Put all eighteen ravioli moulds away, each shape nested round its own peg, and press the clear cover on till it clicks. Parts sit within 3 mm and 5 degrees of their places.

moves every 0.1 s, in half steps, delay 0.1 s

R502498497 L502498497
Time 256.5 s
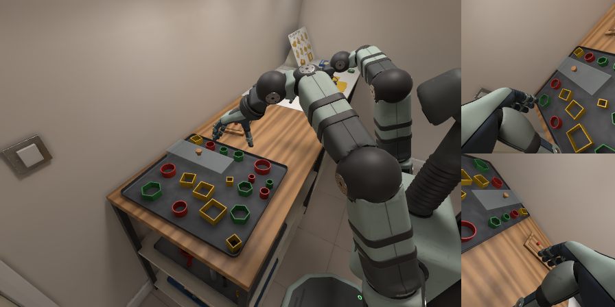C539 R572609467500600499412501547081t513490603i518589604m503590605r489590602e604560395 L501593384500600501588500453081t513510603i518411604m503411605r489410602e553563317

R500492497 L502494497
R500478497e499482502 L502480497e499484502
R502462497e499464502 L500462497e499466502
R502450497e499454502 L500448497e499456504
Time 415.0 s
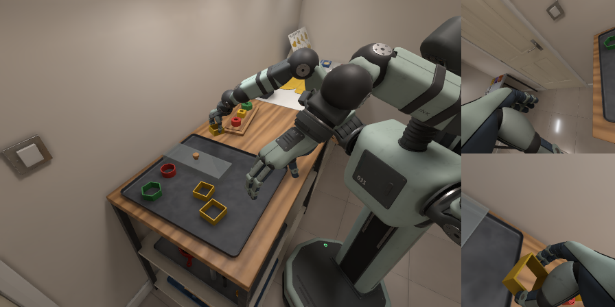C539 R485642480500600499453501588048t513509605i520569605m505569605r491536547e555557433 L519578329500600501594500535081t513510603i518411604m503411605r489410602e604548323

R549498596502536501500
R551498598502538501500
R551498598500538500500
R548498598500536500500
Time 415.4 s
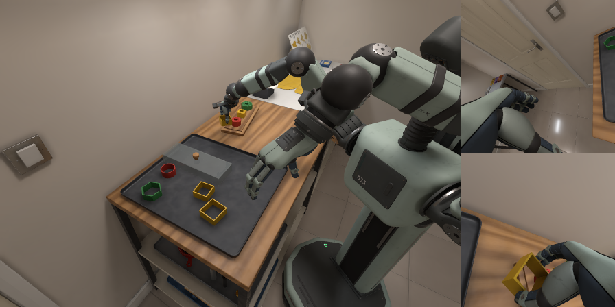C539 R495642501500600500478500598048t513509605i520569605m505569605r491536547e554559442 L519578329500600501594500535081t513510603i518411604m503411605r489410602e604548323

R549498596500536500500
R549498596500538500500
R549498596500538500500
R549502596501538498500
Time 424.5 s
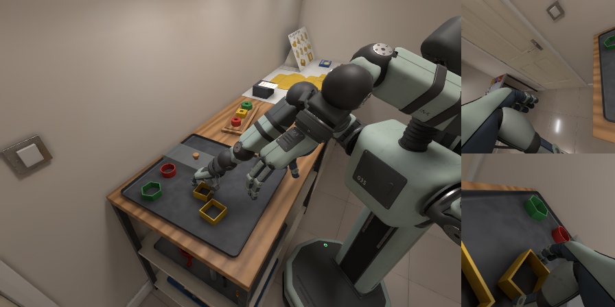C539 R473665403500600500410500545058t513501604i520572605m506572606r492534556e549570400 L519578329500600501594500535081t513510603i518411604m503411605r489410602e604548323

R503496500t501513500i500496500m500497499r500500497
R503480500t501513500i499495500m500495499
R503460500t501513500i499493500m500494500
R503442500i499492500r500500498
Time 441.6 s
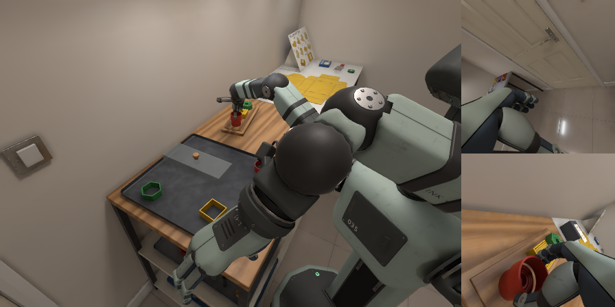C539 R506651520499600500514500599055t512505604i520572605m505573605r492536547e537577436 L494578287500600501594500535081t513510603i518411604m503411605r489410602e580548282

R503508500
R503508500
R504508498
R504508498
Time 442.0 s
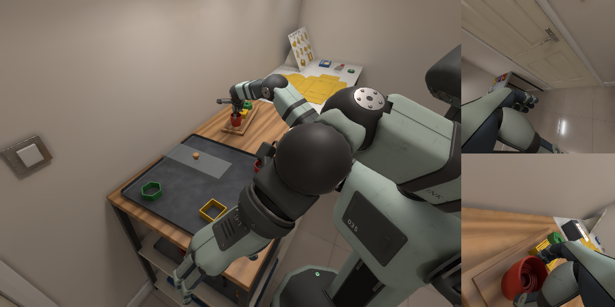C539 R506653520499600500514500599055t512505604i520572605m505573605r492536547e537578436 L494578287500600501594500535081t513510603i518411604m503411605r489410602e580548282

R504508498
R501508498
R501508498
R503508500
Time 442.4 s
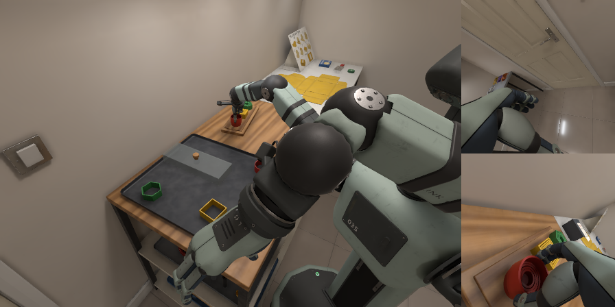C539 R506656520499600500514500599055t512505604i520572605m505573605r492536547e536579437 L494578287500600501594500535081t513510603i518411604m503411605r489410602e580548281

R504508498
R502508497
R501508498
R503508500
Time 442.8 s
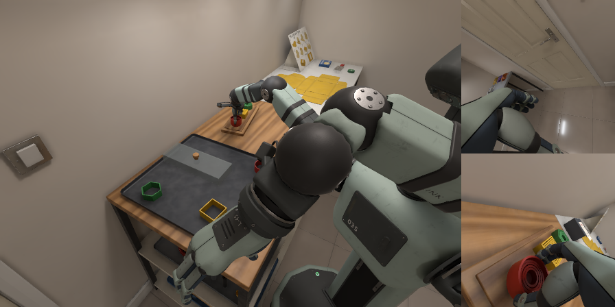C539 R506658520499600500514500599055t512505604i520572605m505573605r492536547e536580437 L494578287500600501594500535081t513510603i518411604m503411605r489410602e580548281

R503506500
R504504498
hold
hold
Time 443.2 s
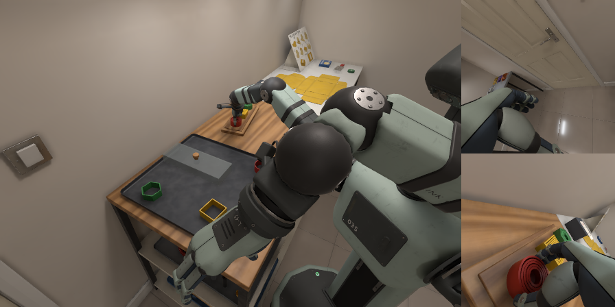C539 R506660520499600500514500599055t512505604i520572605m505573605r492536547e536581437 L494578287500600501594500535081t513510603i518411604m503411605r489410602e580548281

hold
Rt501506500i499497500m500497500
R503500500t500501500i500499500m500499500
Rt500499500i500501500m500501500
hold
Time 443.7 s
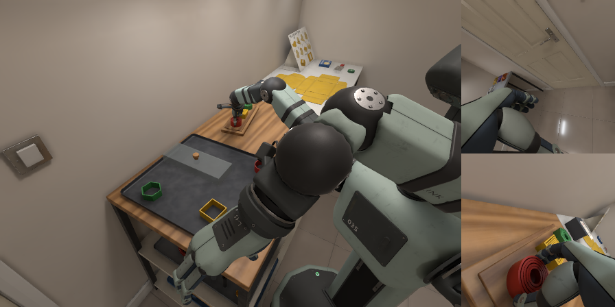C539 R506660520499600500514500599056t513504604i520573605m505573605r492536547e536581438 L494578287500600501594500535081t513510603i518411604m503411605r489410602e580548281

Rt500499500i500501500m500502500
R502494497i500502500
R502478497t500496500i500505500m500505500
R502460497t500495500i500506500m500505500r500499504
R499444494500498500500t500496500r500499505
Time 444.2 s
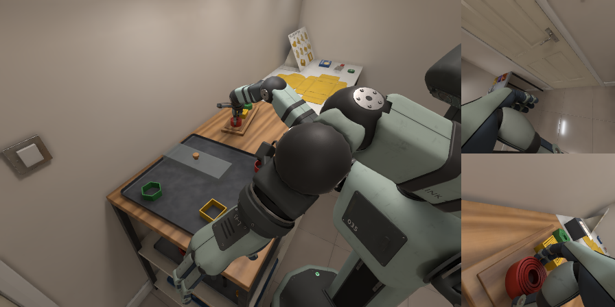C539 R506656520499600500514500599065t513500604i520578605m505578605r492535548e537579437 L494578287500600501594500535081t513510603i518411604m503411605r489410602e580548282

R494440485500496500500t500499500i500501500m500501500r500500506
R477454462500490500500t500498500i500503500m500503500r500499505
R459472438500484500500t500495500i500506500m500506500
R447486421500482500500m500506500r500499502
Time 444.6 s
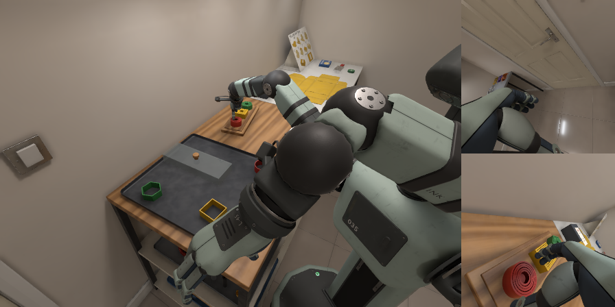C539 R501647513499600500508500600074t512496604i520583605m505582605r492534554e537572431 L494578287500600501594500535081t513510603i518411604m503411605r489410602e580548282

R441492413500480500500
R439496409500480500500
R439498409500480500500
R440498411500478500500
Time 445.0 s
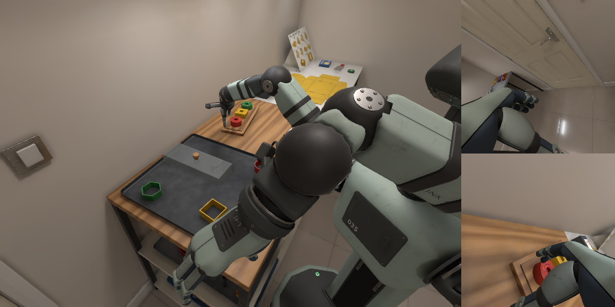C539 R488646494500600500493500600080t512493604i520586605m505585605r492534555e534566421 L494578287500600501594500535081t513510603i518411604m503411605r489410602e580548282

R439498409500478500500
R438498411499480502500
R439498409499480502500
R439498409500478500500
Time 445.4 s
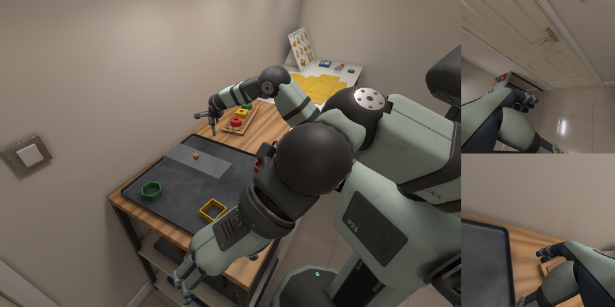C539 R475646476499600500478500598080t512493604i520586605m505586605r492534555e530563411 L494578287500600501594500535081t513510603i518411604m503411605r489410602e580548282

R440498411500478500500
R439498412500480500500
R439498409500480500500
R439496409500478500500
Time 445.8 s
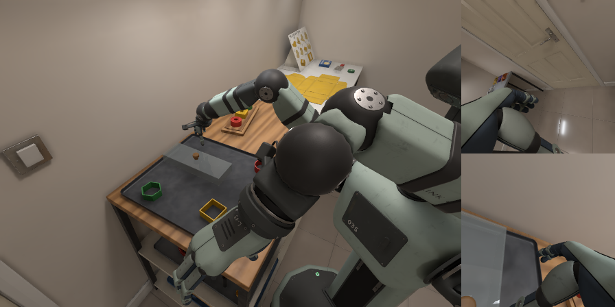C539 R462647457500600500464500593080t512493604i520586605m505586605r492534555e526563402 L494578287500600501594500535081t513510603i518411604m503411605r489410602e580548282

R439496409500478500500
R439498409500480500500
R439498409499480502500
R440498411499480502500
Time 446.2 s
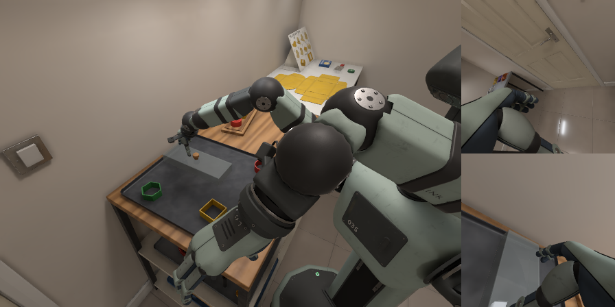C539 R448647438500600500450500587080t512493604i520586605m505586605r492534555e522566393 L494578287500600501594500535081t513510603i518411604m503411605r489410602e580548282

R439496412500478500500
R440498411500478500500
R439500409500478500500
R440506411500480500500
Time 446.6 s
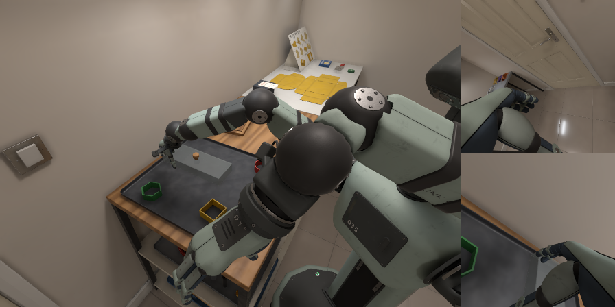C539 R435647420500600500437500578080t512493604i520586605m505586605r492534555e518571385 L494578287500600501594500535081t513510603i518411604m503411605r489410602e580548282

R442516415500480500500
R452532428500482503500
R465544445500484503500
R479546466499488502500
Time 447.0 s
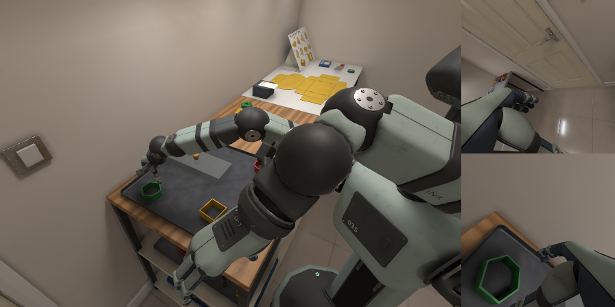C539 R424653405500600500428500569080t512493604i520586605m505586605r492534555e512581379 L494578287500600501594500535081t513510603i518411604m503411605r489410602e580548282

R489540484500490500500
R499524494
R504508498
hold
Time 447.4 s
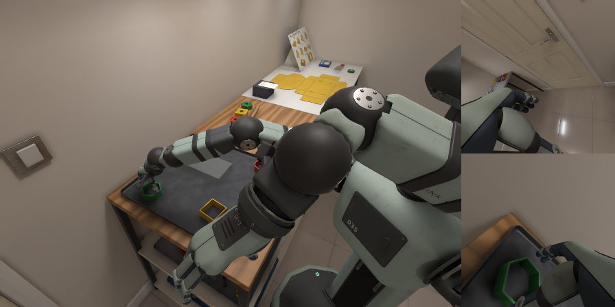C539 R423659403500600500425500566080t512493604i520586605m505586605r492534555e510584379 L494578287500600501594500535081t513510603i518411604m503411605r489410602e580548282

hold
R503508500
R502522501t500503500i499498500m500499500
R503530502t500506500i499495500m500495500
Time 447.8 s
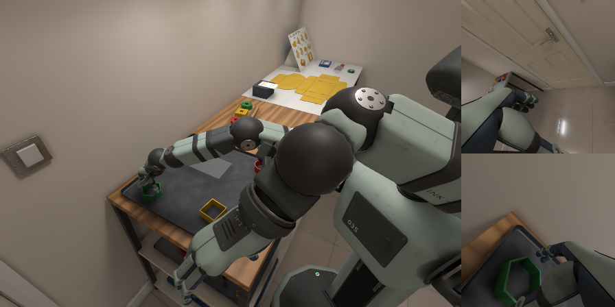C539 R423661403500600500425500566079t513494604i520585605m505585605r492534555e510586379 L494578287500600501594500535081t513510603i518411604m503411605r489410602e580548282

R504526501
R504514498t500505500i500496500m500495500
R504504498t500505500i500496500m500495500
Rt500506500i500495500m500495500
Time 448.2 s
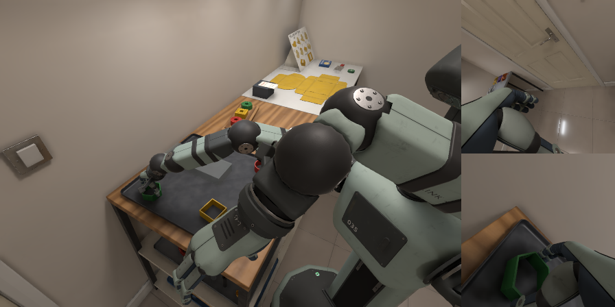C539 R423665403500600500425500566068t513500604i520580605m505580605r492534555e509587379 L494578287500600501594500535081t513510603i518411604m503411605r489410602e580548282

R503498500t500502500i501500500m500499500
Rt500507501i500499501m500498500
Rt500512501i500496501m500496500r500500498
R503494500t500513501i499494501m500495500
R503482500r500500497
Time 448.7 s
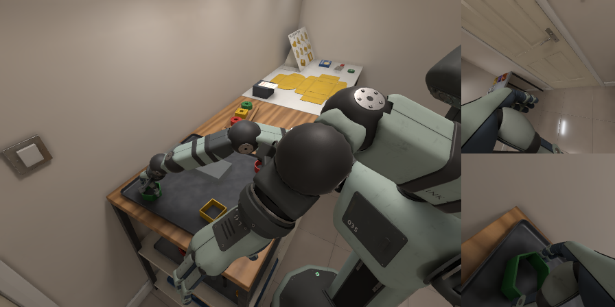C539 R423665403500600500425500566065t513502605i520579606m505579605r492534554e509588379 L494578287500600501594500535081t513510603i518411604m503411605r489410602e580548282

R503464500m500494500
R504448498r500500498
R504436498r500500498
R506426499
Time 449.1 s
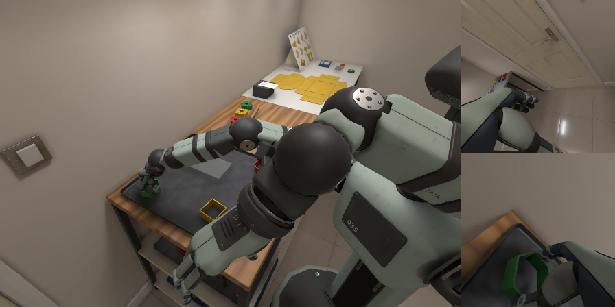C539 R423658403500600500425500566065t513502605i519579606m505579605r492534551e511583379 L494578287500600501594500535081t513510603i518411604m503411605r489410602e580548282

R504420498r500500498
R504428498
R504442498r500501498
R503466500
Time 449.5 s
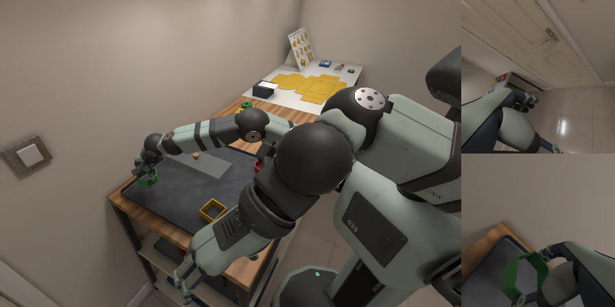C539 R423643403500600500425500566065t513502605i519579606m505579605r492534549e514577379 L494578287500600501594500535081t513510603i518411604m503411605r489410602e580548282

hold
Rt501511500r500501499
hold
hold
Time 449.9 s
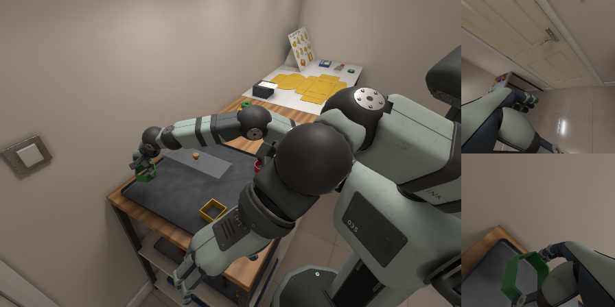C539 R423641403500600500425500566065t513502605i519579606m505579605r492535548e514577379 L494578287500600501594500535081t513510603i518411604m503411605r489410602e580548282

Rr499501499 B495495497
B486487491
B475478483
B466470477
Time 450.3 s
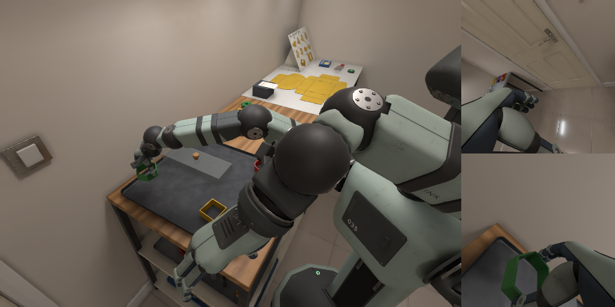C539 R426641409500600501426500567065t513502605i519579606m505579605r491536547e519576388 L495579292500600502594499533081t513510603i518411604m503411605r489410602e582548289

B459464472
B454459469
B452458468
B452458468
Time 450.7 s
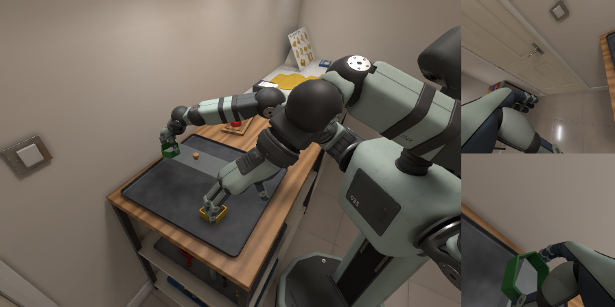C539 R441640441500600500431500572065t513502605i519579606m505579605r491536547e530576410 L503578320500600501597500526081t513510603i518411604m503411605r489410602e588548306

B454460469
B459464472
B466470478
B475478484
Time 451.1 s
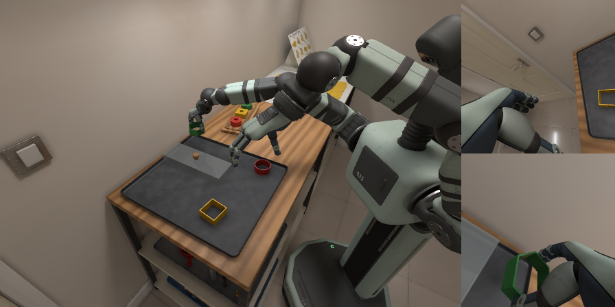C539 R463641479500600500437500578065t513502605i519579606m505579605r491536547e549576439 L513578352500600500598500518081t513510603i518411604m503411605r489410602e597548331

B486487490
hold
hold
hold
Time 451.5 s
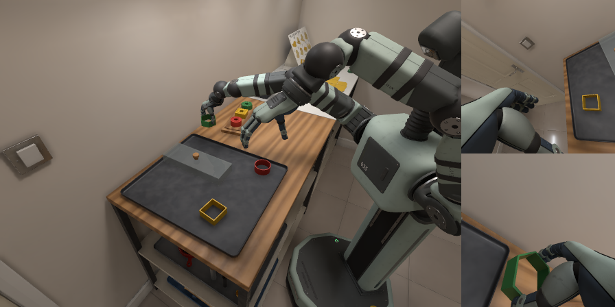C539 R473640492500600500440500580065t513502605i519579606m505579605r491536547e556577449 L518578364500600501599500514081t513510603i518411604m503411605r489410602e600549339

hold
Rt499511500i500494500
hold
hold
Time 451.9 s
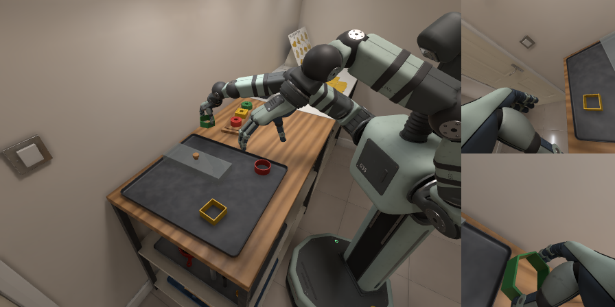C539 R472641491500600500440500580065t513502605i520579606m505579605r491536547e557576449 L518578363500600501599500514081t513510603i518411604m503411605r489410602e601548340

hold
hold
hold
R515498514
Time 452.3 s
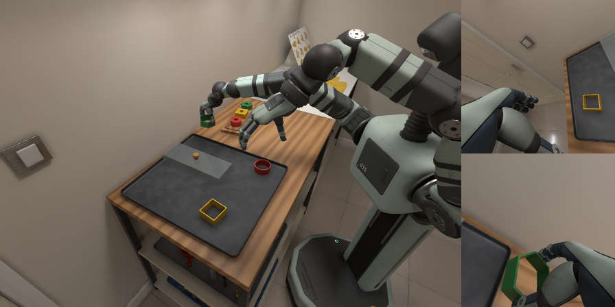C539 R472641491500600500440500580065t512502605i520579605m505579605r491536547e556577449 L518578363500600501599500514081t513510603i518411604m503411605r489410602e601548340

R527498531
R536498545t501512500
R539498553
R548498562500498500500
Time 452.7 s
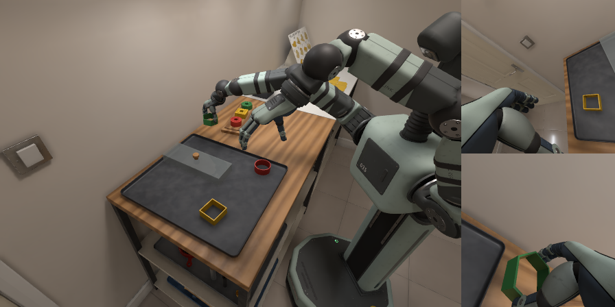C539 R477641498500600500440500580065t512502605i520579605m505579605r491536547e560573453 L518578363500600501599500514081t513510603i518411604m503411605r489410602e601548340

R554500570
R560500579
R564502588
R567502590500498500500
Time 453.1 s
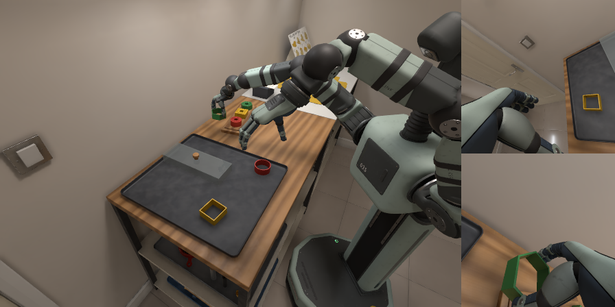C539 R488641514500600500439500579065t512502604i520579605m505579605r491536547e566568463 L518578363500600501599500514081t513510603i518411604m503411605r489410602e601548340

R567502590
R565502589
R565502589t502511501
R565500589500498500500
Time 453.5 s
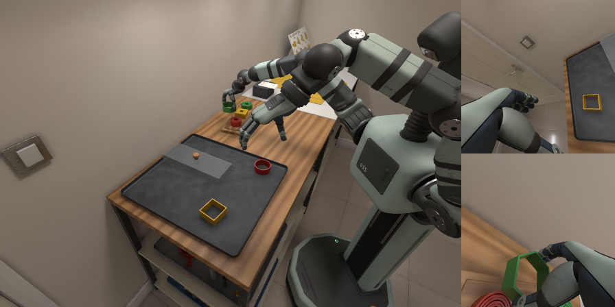C539 R501643533500600500438500579065t512502604i520579605m505579605r491536547e573567475 L518578363500600501599500514081t513510603i518411604m503411605r489410602e600548339

R567500590
R568502588502498501500
R566504587
R558512578
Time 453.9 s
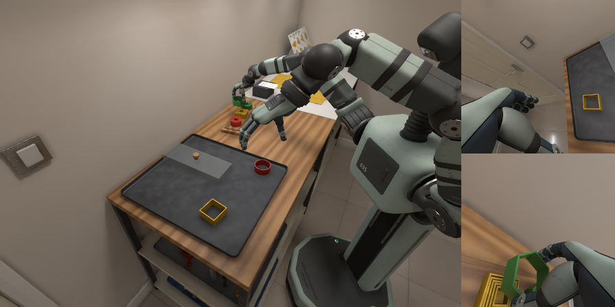C539 R514643552500600500437500578065t514502605i520579605m505579605r491536547e580570486 L518578363500600501599500514081t513510603i518411604m503411605r489410602e600548339

R548520565
R534528544501498498500
R522530524t499512500
R511518509
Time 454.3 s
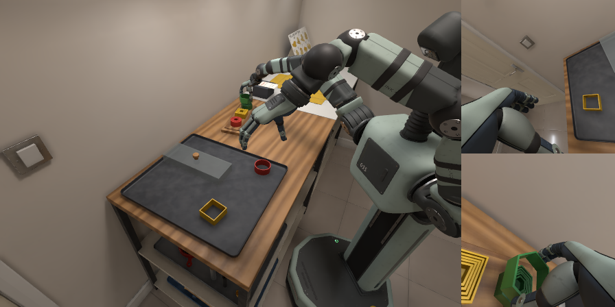C539 R522648564500600500437500577065t514502605i520579605m505579605r491536547e582574492 L518578363500600501599500514081t513510603i518411604m503411605r489410602e600548339

R504506501
hold
hold
R502496497
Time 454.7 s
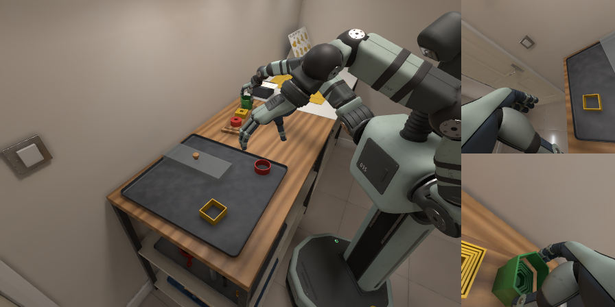C539 R523650565500600500436500577065t513502605i520579605m505579605r491536547e582576494 L518578363500600501599500514081t513510603i518411604m503411605r489410602e600548339

R501498496
R502498494500500497500
R502500494
R501500496
R501504498
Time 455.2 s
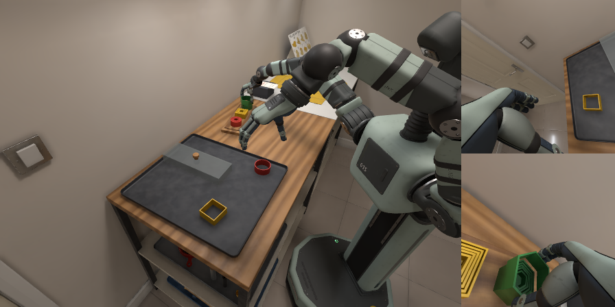C539 R523651565502600500436501577065t513502605i520579605m505579605r491536547e582576493 L518578363500600501599500514081t513510603i518411604m503411605r489410602e600548339

R503508500
R504510498
R504510498
R502508497
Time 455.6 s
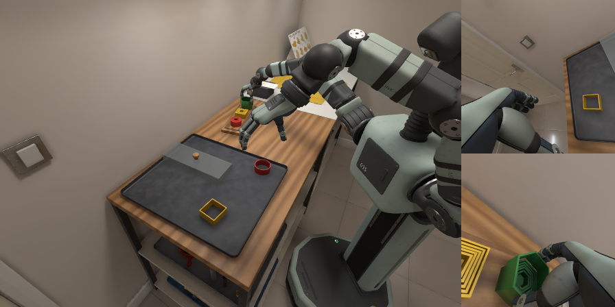C539 R523653565502600500436501577065t513502605i520579605m505579605r491536547e581577493 L518578363500600501599500514081t513510603i518411604m503411605r489410602e600548339

R502508497
R502510497
R504510498
R502508497
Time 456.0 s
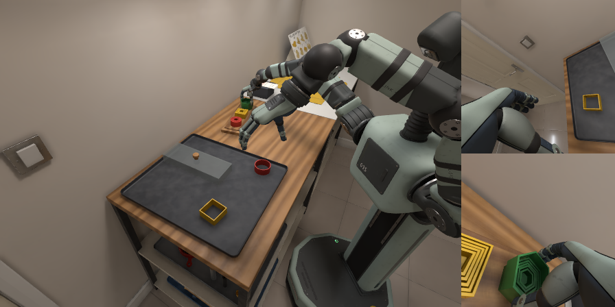C539 R523655565502600500436501577065t513502605i520579605m505579605r491536547e581578494 L518578363500600501599500514081t513510603i518411604m503411605r489410602e600548339

R502508497t501511500
R502508497
R502510497
R502510497
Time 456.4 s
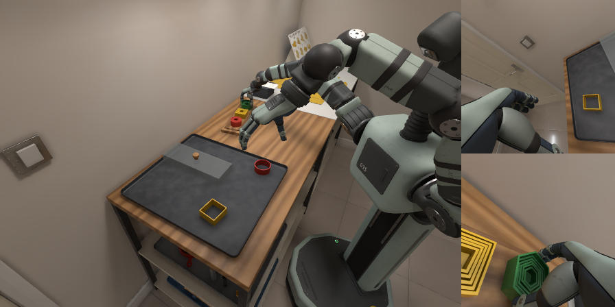C539 R523658564502600500436501577065t513502605i520579605m505579605r491536547e581579494 L518578363500600501599500514081t513510603i518411604m503411605r489410602e600548339

R501508498
hold
hold
R504498498
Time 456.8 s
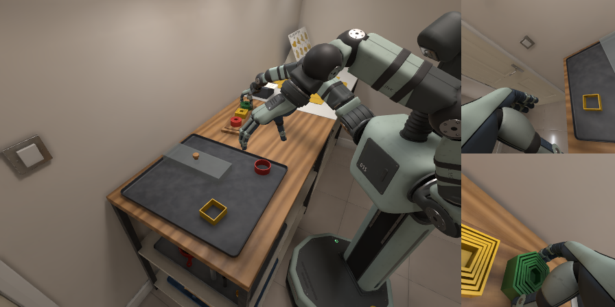C539 R523659564502600500436501577065t513502605i520579605m505579605r491536547e580580495 L518578363500600501599500514081t513510603i518411604m503411605r489410602e600548339

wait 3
Rt500506500i500497500m500497500
R502500497t500501500i500500501m500499500
Rt500499500i500501500m500501500
Ri500501500m500501500
Rt500499500i500501500m500501500
R503494500t500499500i500501500m500501500
R503476500t500496500i500504500m500504500
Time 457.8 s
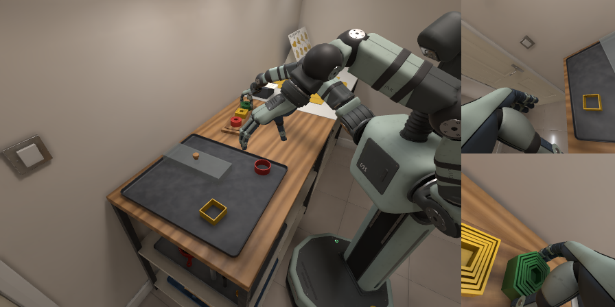C539 R523660564502600500436501577069t513500604i520581605m505581605r491536547e580580495 L518578363500600501599500514081t513510603i518411604m503411605r489410602e600548339

R502458497i500503500m500504500
R504444488t500496500m500502500r500499503
R505442474t500498500r501498505
R506454446t500498500i500501500m500502500r501498506
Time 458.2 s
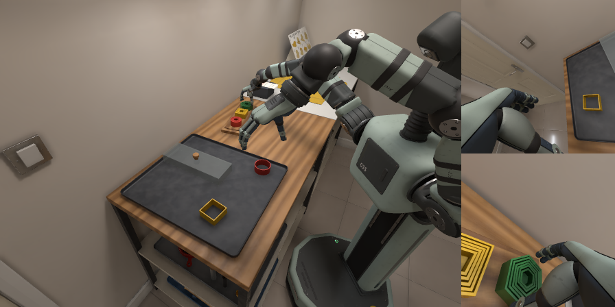C539 R523651563502600500436501577077t513495604i520584605m506584605r491535548e582574492 L518578363500600501599500514081t513510603i518411604m503411605r489410602e600548339

R507474419r500499505
R510488399t500499500i500501500r500500504
R512494387
R510496383500498500500
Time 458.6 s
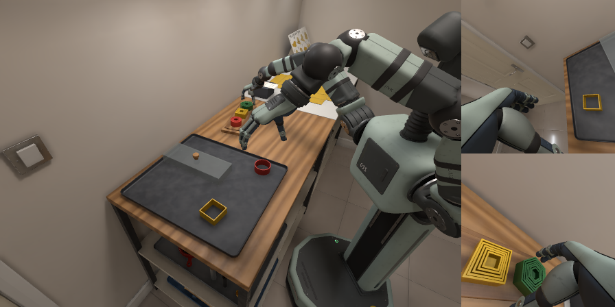C539 R525647549502600500436501577080t513493604i520586605m506586605r491534554e584564483 L518578363500600501599500514081t513510603i518411604m503411605r489410602e600548339

R510498383
R511500385
R511500385499500502500
R510498383
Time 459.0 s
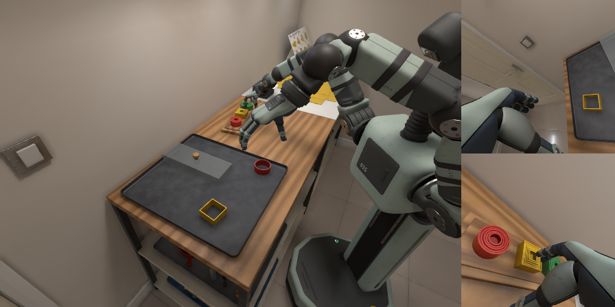C539 R526647525501600501436500577080t513493604i520586605m506586605r492534555e586554469 L518578363500600501599500514081t513510603i518411604m503411605r489410602e600548340

R510498383
R510498383500498500500
R510498383
R510498383
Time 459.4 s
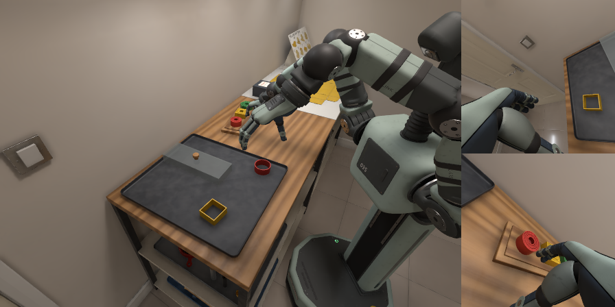C539 R528647501500600501435500576080t513493604i520586605m506586605r492534555e588548454 L518578363500600501599500514081t513510603i518411604m503411605r489410602e600548340

R511498385
R510500383497498500500
R510500383
R510498383
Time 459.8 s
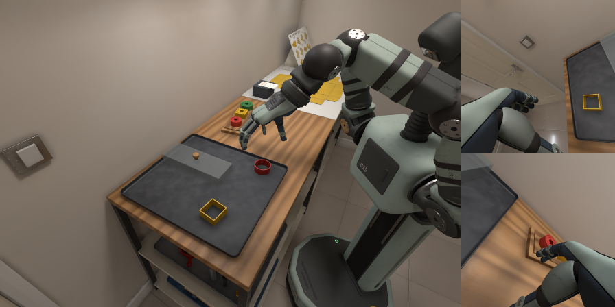C539 R530647474500600500435500576080t513493604i520586605m506586605r492534555e592546434 L518578363500600501599500514081t513510603i518411604m503411605r489410602e600548340

R511500385e522504429
R511508385e515504458
R510516389500498500500e499504484
R508532405e477510497
